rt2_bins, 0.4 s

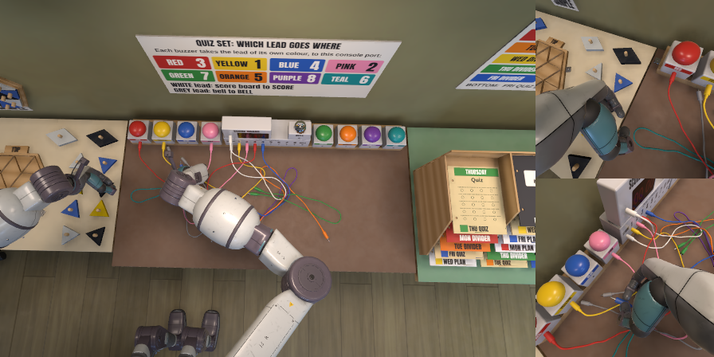R 738 -98 92, 22 62 -76, 30 -78 -55, 0, tips 25 43 134, 28 67 136, 9 56 79. L 675 151 86, -18 -54 -82, -55 -64 54, 10, tips 24 -36 133, 26 -80 135, 9 -54 93. Base. Camera 469 -406 1236, 22 0 -98, 3 -100 1

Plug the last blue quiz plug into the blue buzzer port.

0 140 127 115 153 138 102 255 127 121 132 126 134 133 128 128 127 128 128 128 128 128 128 233 128 128 128 128 128 128 128 128 128 128 128 128
